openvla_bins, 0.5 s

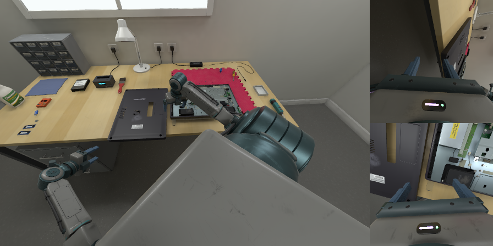R -65 -96 801, -16 50 85, 93 -22 31, 110. L -497 170 715, 20 -26 94, 28 -91 -31, 60. Camera 1438, 0 -62 -78

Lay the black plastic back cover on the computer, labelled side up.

77 109 159 115 150 148 255 145 111 145 190 135 97 140
